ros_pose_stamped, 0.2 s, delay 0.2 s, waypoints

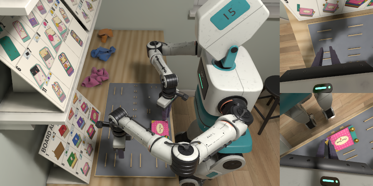R 291 11 867, 0 -1 -100, 61 80 -1, 14. L 507 246 884, 0 0 -100, 1 -100 0, 27. Base. Camera 417 828 1863, 1 -70 -71, -100 -2 1
right_pose: {position: {x: 0.2909, y: 0.0114, z: 0.8665}, orientation: {x: -0.320, y: -0.947, z: 0.005, w: 0.000}}
right_gripper: {position: 0.0138}
left_pose: {position: {x: 0.5074, y: 0.2464, z: 0.8842}, orientation: {x: 1.000, y: 0.004, z: 0.000, w: 0.001}}
left_gripper: {position: 0.0269}
base: {forward: 0.0000, left: 0.0000, turn_left: 0.000}

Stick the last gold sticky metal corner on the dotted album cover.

right_pose: {position: {x: 0.2837, y: 0.0272, z: 0.8583}, orientation: {x: -0.378, y: -0.926, z: 0.002, w: 0.004}}
right_gripper: {position: 0.0081}
left_pose: {position: {x: 0.5069, y: 0.2467, z: 0.8836}, orientation: {x: 1.000, y: 0.004, z: 0.000, w: 0.002}}
